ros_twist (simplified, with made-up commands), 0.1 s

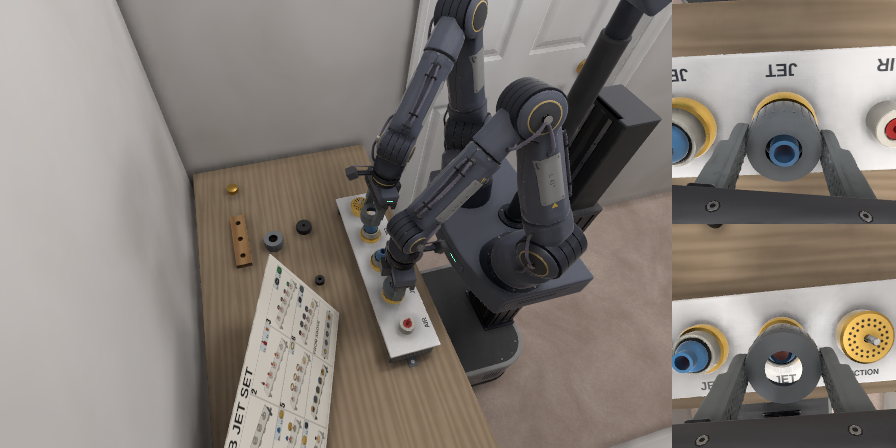R 381 -62 976, 17 -1 -99, 0 -100 1, 56. L 380 132 923, 0 0 -100, 13 99 0, 55. Base. Camera 648 570 1812, -16 -59 -79, -97 25 0

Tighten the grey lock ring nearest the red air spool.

right_twist: {linear: {x: -0.006, y: 0.005, z: -0.009}, angular: {x: 0.02, y: -0.01, z: 0.04}}
right_gripper: {position: 0.046}
left_twist: {linear: {x: 0.000, y: 0.000, z: 0.000}, angular: {x: 0.00, y: 0.00, z: 0.00}}
left_gripper: {position: 0.045}
cmd_vel: {linear: {x: 0.000, y: 0.000}, angular: {z: 0.00}}
